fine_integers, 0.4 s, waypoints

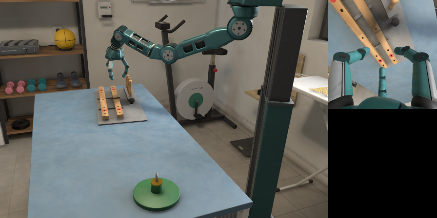R 697 -110 195, 0 0 -100, -80 60 0, 66, tips 0 -42 152, 36 21 153, -36 21 153. Base. Camera 182 1376 673, 15 -91 -40, -99 -17 2
69698,-10997,19530,14090,-28073,38,6620,0,-4173,15233,3570,2061,15251,-3572,2062,15252,0,0,0

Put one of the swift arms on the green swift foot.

70649,-11476,8074,14089,-28072,34,6650,0,-4097,15172,3596,2087,15257,-3596,2087,15257,-6,0,2
